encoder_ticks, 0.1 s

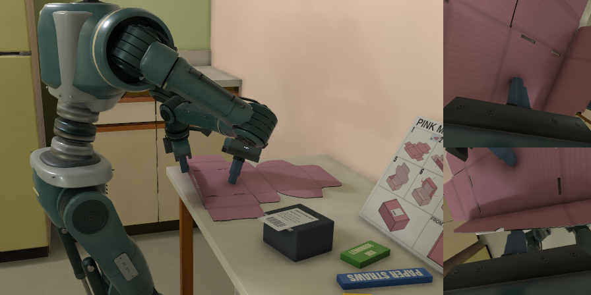R joints 55 27 -100 128 29 -79 126, 280 -2 845, 28 26 -92, -29 -89 -34, 0. L joints 58 -3 -78 49 77 -90 -51, 421 -47 796, -39 -8 -92, -90 22 37, 0. Torso joints 441. Base. Camera -373 -1259 1320, 51 82 -28, 85 -53 1
2674,2351,905,3505,2383,1144,3485,0,2703,2008,1161,2609,2929,1025,1463,0,441,0,0,2048

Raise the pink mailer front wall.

2703,2324,907,3447,2385,1090,3481,0,2691,2006,1155,2597,2928,1031,1456,1,440,0,0,2048
